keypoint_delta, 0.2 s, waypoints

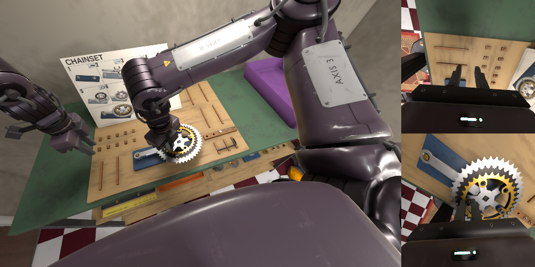R -115 439 244, 0 100 0, 52 0 85, 12. L -387 420 226, 0 100 0, -33 0 94, 30. Base. Camera 1390, 0 83 57, 100 0 0

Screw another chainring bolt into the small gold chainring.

R501501501482500493517501502 L500500500 B500500500
